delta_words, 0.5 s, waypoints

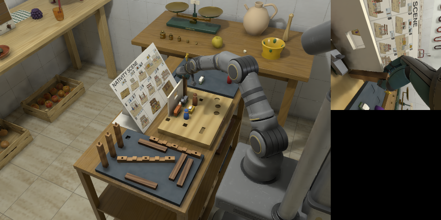R 57 891 1238, 22 85 48, -90 -1 44, 17, tips 13 24 104, 17 54 105, 3 54 105. Base. Camera 1052, -3 67 74, 100 5 0

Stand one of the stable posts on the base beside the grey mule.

R right 0 close 1t500500500i500500500m500499500 B500500500
